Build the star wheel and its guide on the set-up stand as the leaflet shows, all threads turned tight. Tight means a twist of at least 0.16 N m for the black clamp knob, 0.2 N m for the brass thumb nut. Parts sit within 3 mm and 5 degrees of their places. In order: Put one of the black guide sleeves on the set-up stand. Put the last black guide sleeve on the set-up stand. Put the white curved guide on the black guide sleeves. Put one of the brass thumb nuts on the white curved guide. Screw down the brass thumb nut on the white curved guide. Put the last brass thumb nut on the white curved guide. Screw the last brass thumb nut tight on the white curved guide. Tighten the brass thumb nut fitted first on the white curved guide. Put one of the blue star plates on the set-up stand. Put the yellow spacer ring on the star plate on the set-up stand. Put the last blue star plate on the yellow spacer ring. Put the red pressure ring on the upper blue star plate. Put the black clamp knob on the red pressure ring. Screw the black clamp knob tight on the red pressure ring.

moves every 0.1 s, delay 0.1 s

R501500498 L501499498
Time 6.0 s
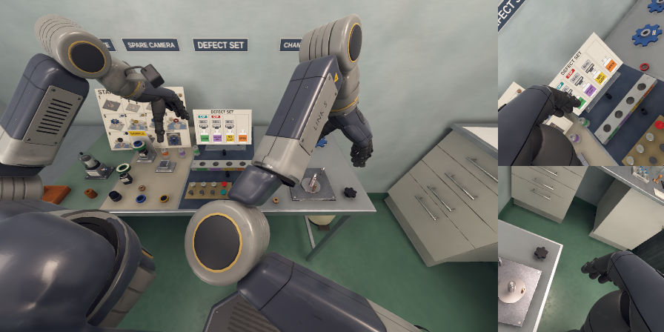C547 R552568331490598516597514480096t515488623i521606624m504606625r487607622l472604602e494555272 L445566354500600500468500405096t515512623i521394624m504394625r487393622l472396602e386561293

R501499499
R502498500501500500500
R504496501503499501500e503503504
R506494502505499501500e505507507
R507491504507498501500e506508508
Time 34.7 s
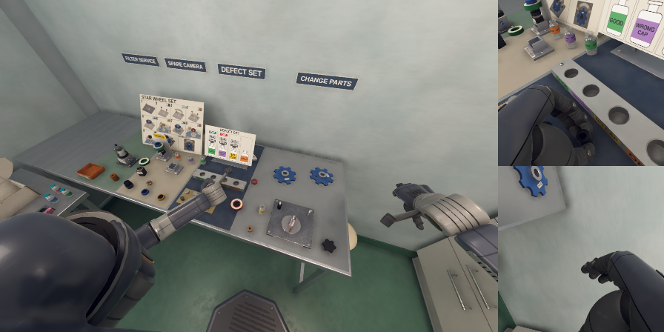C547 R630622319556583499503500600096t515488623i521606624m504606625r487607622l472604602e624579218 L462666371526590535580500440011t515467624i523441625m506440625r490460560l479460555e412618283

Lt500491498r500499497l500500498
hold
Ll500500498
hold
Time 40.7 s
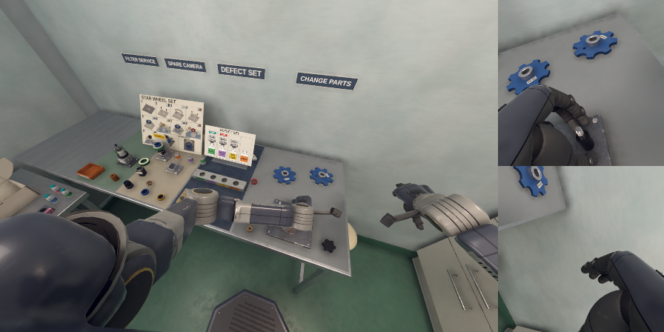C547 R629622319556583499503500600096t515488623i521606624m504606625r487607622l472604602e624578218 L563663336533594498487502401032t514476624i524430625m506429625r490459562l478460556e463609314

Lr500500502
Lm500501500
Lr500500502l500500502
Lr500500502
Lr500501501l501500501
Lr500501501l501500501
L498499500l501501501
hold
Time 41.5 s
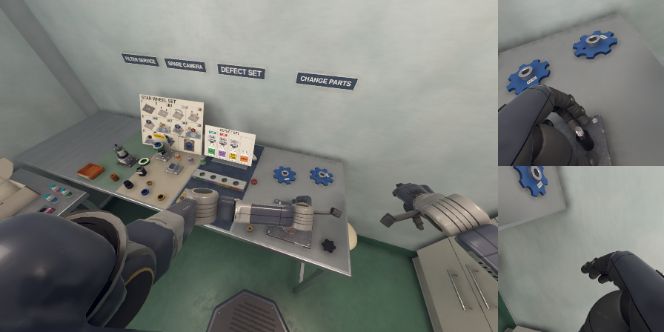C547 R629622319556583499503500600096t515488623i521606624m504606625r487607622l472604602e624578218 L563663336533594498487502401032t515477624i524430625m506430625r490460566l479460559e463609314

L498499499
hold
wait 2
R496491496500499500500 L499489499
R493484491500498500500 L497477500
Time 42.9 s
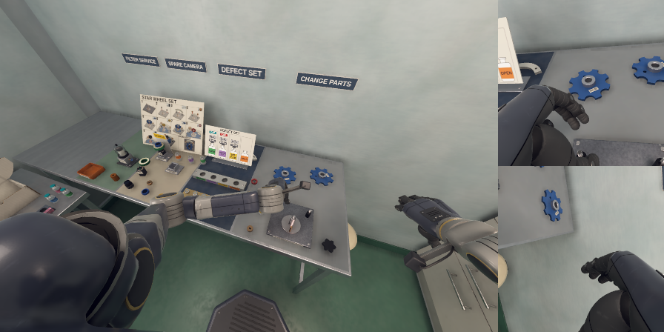C547 R615611300556582509483500599096t515488623i521606624m504606625r487607622l472604602e620572197 L534642346545589507513501401039t515480624i524426625m506426625r490460566l479461560e437611311

L445495518502486493500e461507467
L452502515502488494500e469506468
L469511508501492496500e482506476
L487516503
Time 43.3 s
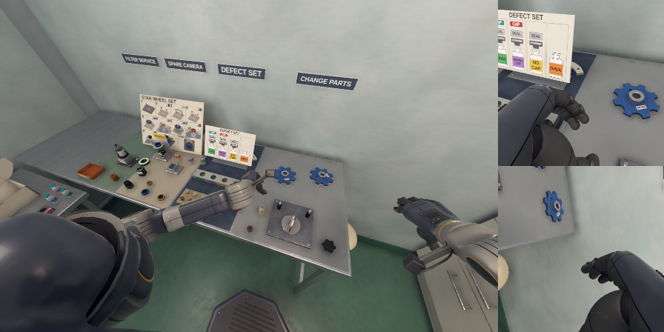C547 R615612300555583510483500599096t515488623i521606624m504606625r487607622l472604602e620572196 L511639355552583519533500406039t515480624i524426625m506426625r490460566l479461560e419614297

L497512501500499500500
hold
hold
hold
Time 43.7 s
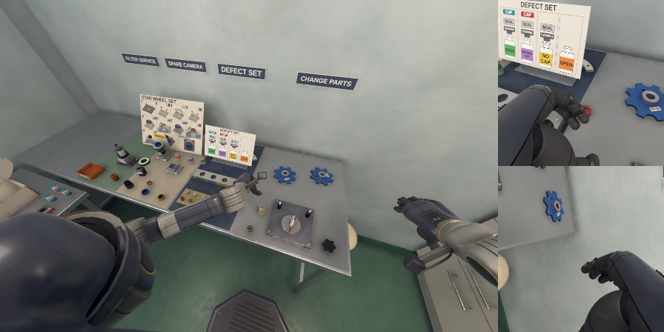C547 R615612300555583510483500599096t515488623i521606624m504606625r487607622l472604602e620572196 L507644356553583521536500407039t515480624i524426625m506426625r490460566l479461560e417616293

hold
B505501506
B514503517
B524505530
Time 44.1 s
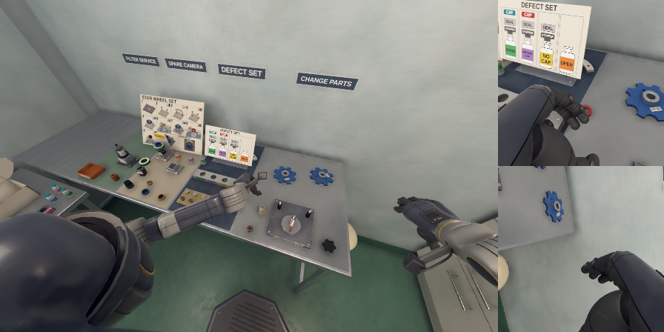C547 R615612300555583510483500599096t515488623i521606624m504606625r487607622l472604602e620572197 L508644356552583521536500407039t515480624i524426625m506426625r490460566l479461560e417616294

B533508541
B540510551
B547512559
B551513565
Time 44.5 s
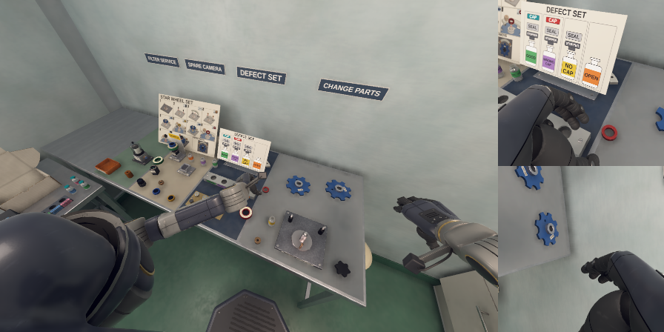C547 R615612300555583510483499599096t515488623i521606624m504606625r487607622l472604602e619572198 L507644357552583521537500407039t515480624i524426625m506426625r490460566l479461560e417616294

B554514569
B555515571
B556515571
B554514569
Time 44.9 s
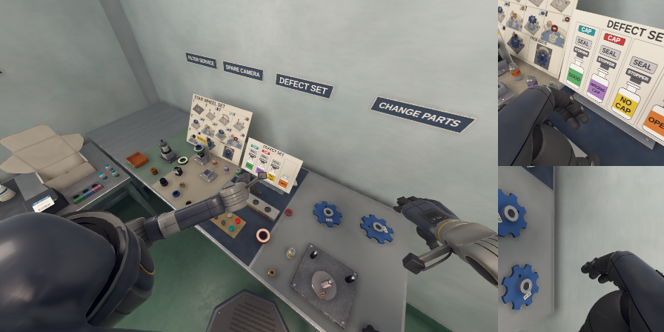C547 R615612300555583510483500599096t515488623i521606624m504606625r487607622l472604602e619572197 L507644356552583521536500407039t515480624i524426625m506426625r490460566l479461560e417616294

B550513564
B544512557
B538510549
B530507539
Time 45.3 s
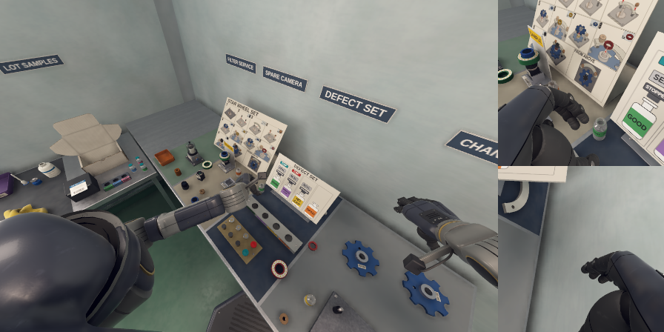C547 R615612299555583509483500599096t515488623i521606624m504606625r487607622l472604602e619572195 L507644355552583520536500407039t515480624i524426625m506426625r490460566l479461560e417616292

B521505527
B511502515
hold
R500499496
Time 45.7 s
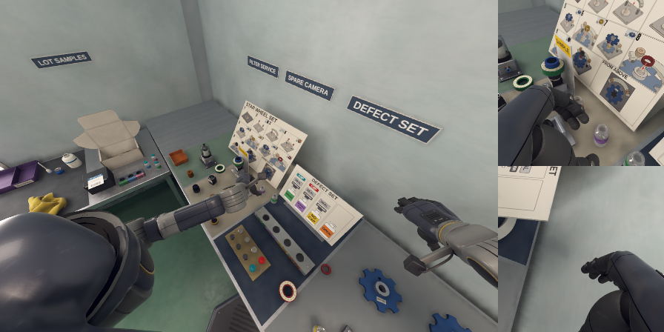C547 R615612299555583509483500599096t515488623i521606624m504606625r487607622l472604602e620572194 L507644355553583520536500407039t515480624i524426625m506426625r490460566l479461560e417616291

hold
hold
hold
hold
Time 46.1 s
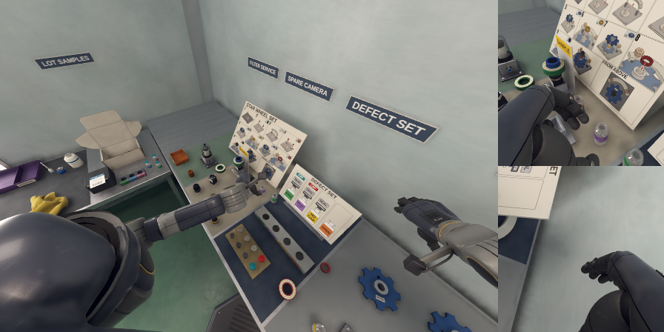C547 R615612300555583510483499599096t515488623i521606624m504606625r487607622l472604602e620572197 L507644356552583521536500407039t515480624i524426625m506426625r490460566l479461560e417616294

hold
hold
hold
hold
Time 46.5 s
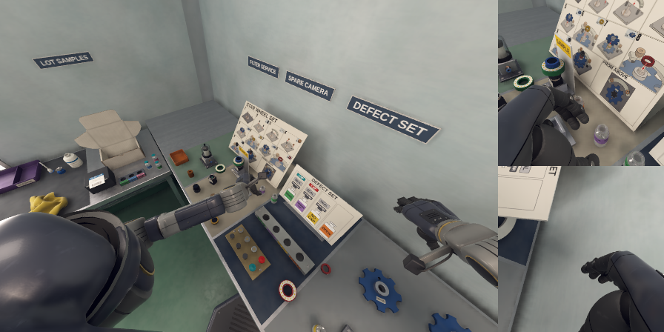C547 R615612299555583510483500599096t515488623i521606624m504606625r487607622l472604602e620572196 L507644356552583520536500407039t515480624i524426625m506426625r490460566l479461560e417616293

Rm500499500
Ri498500500m500488501r500494501l500499501
Ri496500500m500457488r500467498l502482507
Ri495500500m501442464r502438474l505451500
